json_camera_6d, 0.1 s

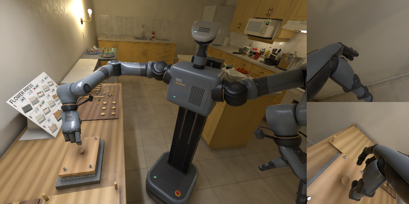R -344 172 656, -7 86 51, 30 50 -81, 26, tips 17 16 109, 26 73 109, 6 43 75, -13 40 67. L 409 263 458, -8 84 53, -42 -51 75, 96, tips 17 13 122, 29 -106 123, 6 -107 125, -18 -107 121. Camera 1548, 8 -85 -53
{"right": {"position": [-0.344, 0.172, 0.656], "rotation": [0.951, -0.099, 0.292, 0.301, 0.502, -0.810], "gripper": 0.026, "thumb": [0.017, 0.016, 0.109], "index": [0.026, 0.073, 0.109], "middle": [0.006, 0.043, 0.075], "ring": [-0.013, 0.040, 0.067]}, "left": {"position": [0.409, 0.263, 0.458], "rotation": [-0.905, 0.167, -0.391, -0.419, -0.514, 0.749], "gripper": 0.096, "thumb": [0.017, 0.013, 0.122], "index": [0.029, -0.106, 0.123], "middle": [0.006, -0.107, 0.125], "ring": [-0.018, -0.107, 0.121]}}

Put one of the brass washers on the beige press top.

{"right": {"position": [-0.344, 0.171, 0.656], "rotation": [0.951, -0.099, 0.292, 0.301, 0.502, -0.811], "gripper": 0.020, "thumb": [0.017, 0.018, 0.110], "index": [0.025, 0.067, 0.107], "middle": [0.006, 0.043, 0.073], "ring": [-0.013, 0.041, 0.066]}, "left": {"position": [0.409, 0.263, 0.458], "rotation": [-0.905, 0.167, -0.392, -0.419, -0.513, 0.749], "gripper": 0.096, "thumb": [0.017, 0.013, 0.122], "index": [0.029, -0.106, 0.123], "middle": [0.006, -0.107, 0.125], "ring": [-0.018, -0.107, 0.121]}}
